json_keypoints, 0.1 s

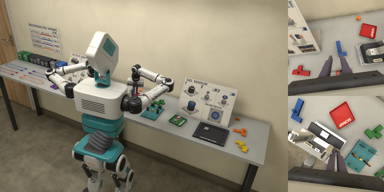R 428 -78 120, 1 5 -100, 30 -95 -4, 8. L 460 259 148, 43 -6 -90, -12 -99 0, 30. Base. Camera -1180 -765 1178, 80 30 -51, 36 -93 2
{"right": {"points": [427.3, -83.0, 240.3, 423.9, -64.3, 121.0, 432.2, -90.9, 119.9]}, "left": {"points": [407.6, 266.3, 255.6, 456.5, 234.2, 147.8, 462.8, 284.3, 147.5]}, "base": [0.0, 0.0, 0.000]}

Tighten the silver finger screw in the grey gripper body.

{"right": {"points": [427.6, -83.4, 240.3, 430.0, -67.5, 120.9, 426.1, -87.6, 119.9]}, "left": {"points": [407.6, 266.2, 255.9, 456.5, 234.1, 148.1, 462.8, 284.2, 147.9]}}
